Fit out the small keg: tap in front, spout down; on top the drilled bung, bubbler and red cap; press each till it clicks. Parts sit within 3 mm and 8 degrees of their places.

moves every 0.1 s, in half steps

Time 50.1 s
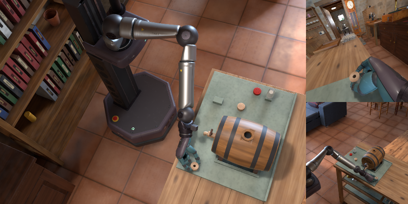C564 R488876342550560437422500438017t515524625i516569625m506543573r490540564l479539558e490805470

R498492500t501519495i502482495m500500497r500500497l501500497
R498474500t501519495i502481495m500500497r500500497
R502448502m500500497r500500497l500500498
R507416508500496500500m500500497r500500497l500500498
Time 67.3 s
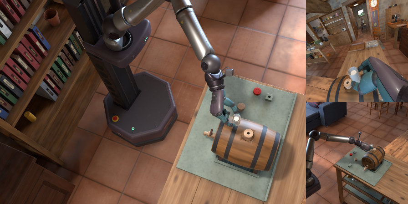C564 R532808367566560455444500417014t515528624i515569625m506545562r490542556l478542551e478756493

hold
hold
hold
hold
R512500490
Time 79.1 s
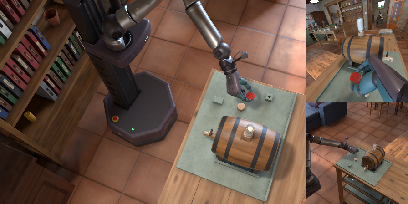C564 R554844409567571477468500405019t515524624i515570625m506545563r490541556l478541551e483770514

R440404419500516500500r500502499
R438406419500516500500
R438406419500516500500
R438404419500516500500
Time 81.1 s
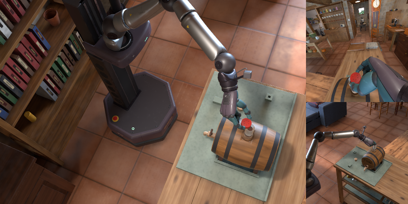C564 R541800361558571461444500417019t515524624i515570625m506545563r490543556l478541551e478758482

R527518477
R510522490
R502522498
R498520500
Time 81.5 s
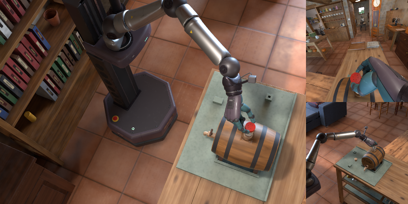C564 R544804359558571461444500417019t514523624i515570625m506545563r490543556l478542551e480762478

R498520502
hold
R496508499
R496500499
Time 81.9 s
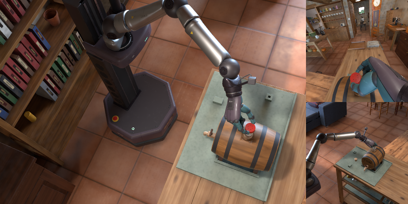C564 R544806359558571461444500417019t514523624i515570625m506545563r490543556l478542551e481763478

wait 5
R494500499
hold
hold
Rt501514497i502487497
R496498499t500505499i501496499
R496496499t500499500i500501500
Rt500497500i500503500
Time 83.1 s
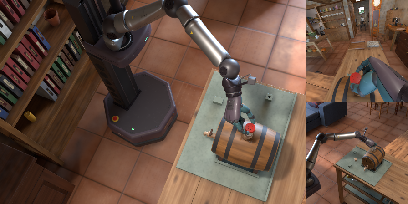C564 R544806359558571461444500417022t515521624i515571625m506545563r490543556l478542551e481763478

Rt500496500i500505500
Rt500490500i500511500m500499505r500498504l501498503
Ri500509500m500498507l500499503
Rt500494500m500498507r500498507l500499504
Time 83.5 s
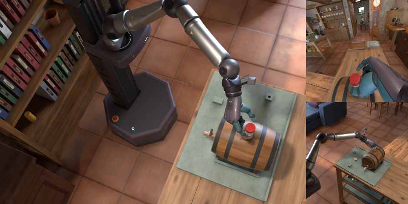C564 R544806359558571461444500417035t515512624i515581625m506543568r490541559l478541554e481763478

Rt500499500m500500506r500500504l500499502
Rm500501504r500500504l501498504
Ri500500501m500501503l501499504
Rr500500502l501499503
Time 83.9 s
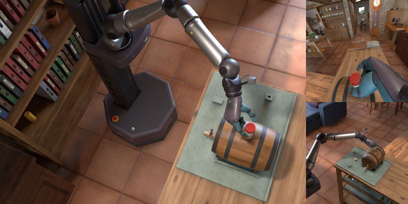C564 R544806359558571461444500417036t515512624i515582625m506544574r490541564l479539558e481763478

R496494499r500500502l500500502
R496486499
R498478502r500499501
R501478506
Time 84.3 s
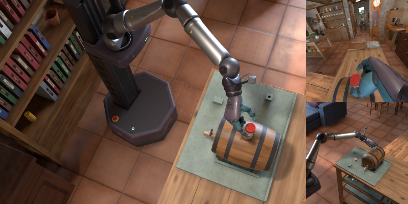C564 R544804359558571461444500417036t515512624i515582626m506544574r490540566l478539560e480762478

R506482511
R513488525
R521494535
R521498537
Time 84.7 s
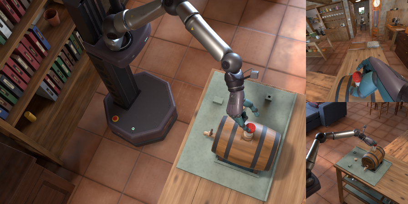C564 R547802363558571461444500417036t515512624i515582626m506544574r490540566l478539560e480762480

R516502530
R509502516
hold
R498500502
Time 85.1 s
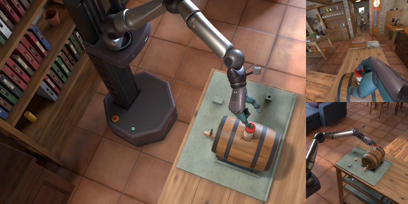C564 R549803366558571461444500417036t515512624i515582626m506544574r490540566l478539560e481762483

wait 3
R498500500
R498506500
R496510499
R496512499
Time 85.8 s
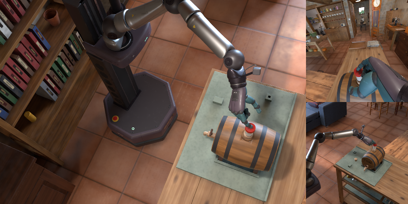C564 R549803366558571461444500417036t515512624i515582626m506544574r490540566l478539560e482763483

R496512499
R498516500
R498520500
R498524500i498501499
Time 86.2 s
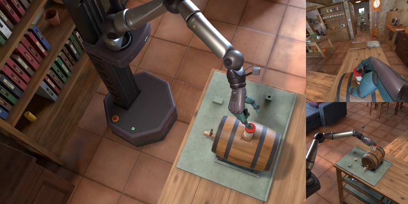C564 R548804366558571460444499417036t515512624i517582626m506544574r490540566l478539560e482763484

R498528498
R498532498
R498534498
R498538498
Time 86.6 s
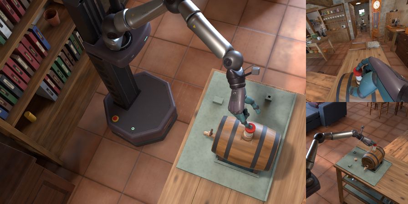C564 R548805366558570459444498417036t515512624i518582625m506544574r490540566l478539560e483764484

R500542498i496501501
R501546496i494501501
R501502496500500500500i492501501
hold
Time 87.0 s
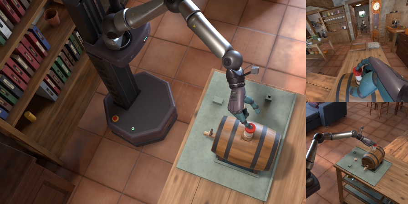C564 R548805367558569457444496417036t515512624i518582626m506544574r490540566l478539560e483765485

Ri492500500
hold
hold
hold
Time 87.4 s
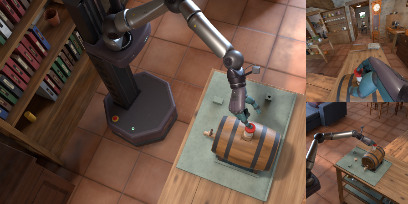C564 R549804366558569457444495417036t515512624i513581626m506544574r490540566l478539560e483765485

R494504499i497502499
R494498499i498502499
hold
hold
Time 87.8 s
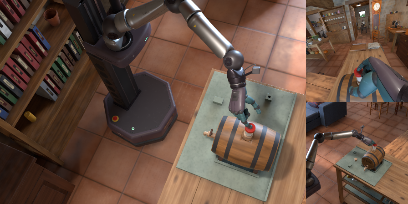C564 R549804366558569458444496417036t515512624i513581625m506544574r490540566l478539560e483764485

Ri499502500
R496498499i500502500
hold
Ri501502500
R491494504t500488500i501514499
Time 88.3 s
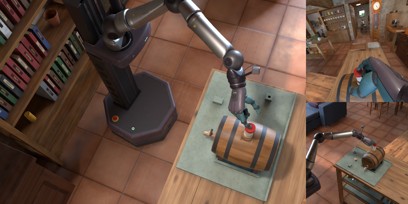C564 R548804366558570458444497417037t515512624i513583625m506544574r490540566l478539560e482764485

R479486514t500486500i501515500
R462474526i501509500
R444460539
R432452549
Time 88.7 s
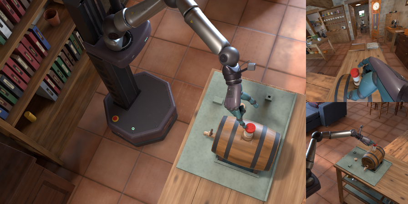C564 R544800370558569458444497417057t515498624i514596625m506544574r490540566l478539560e480759490

R423444553
R421444552
R423448551
R433456543
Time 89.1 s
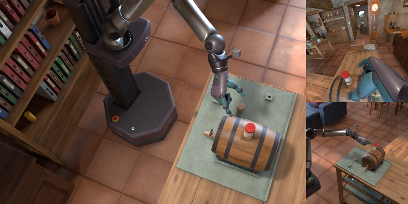C564 R531791379558569458444497417057t515498624i515596625m506544574r490540566l478539560e471748501

R450464534
R467476521
R481488510
hold
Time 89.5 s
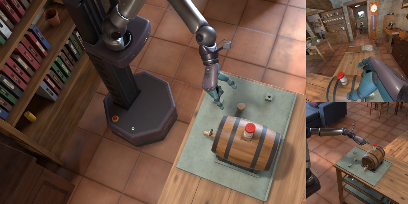C564 R524786383558570458444497417057t515498624i515596625m506544574r490540566l478539560e466743506

R496498501
hold
hold
hold
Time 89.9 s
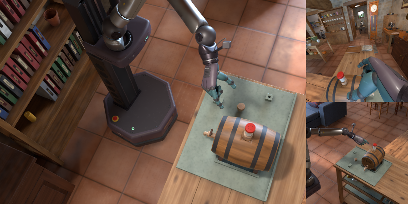C564 R524786384558570458444497417057t515498624i515596625m506544574r490540566l478539560e465743506

hold
hold
hold
hold
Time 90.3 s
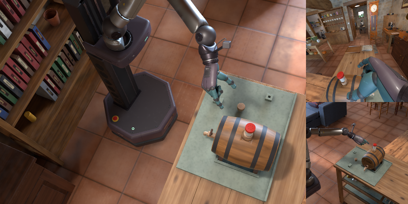C564 R524786384558570458444497417057t515498624i515596625m506544574r490540566l478539560e465743506

done
